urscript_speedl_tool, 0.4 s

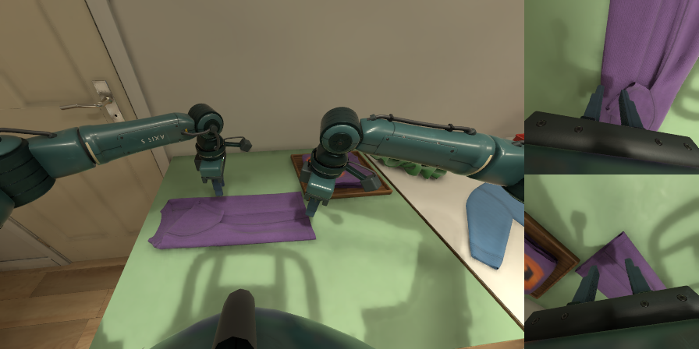R 125 358 315, -2 99 11, -38 9 -92, 44. L -122 387 401, 0 100 5, 4 5 -100, 26. Base. Head -6 40. Camera 1245, 0 65 76, 100 0 0

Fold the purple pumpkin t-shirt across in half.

speedl(in_tool([0.010, 0.022, 0.014, 0.11, -0.05, 0.65]), a=5) # right
rq_move(154) # right
speedl(in_tool([0.057, -0.012, -0.006, 0.09, -0.02, -0.67]), a=5) # left
rq_move(188) # left
set_base([0.000, 0.000, 0.000])
set_head([0.00, 0.00])
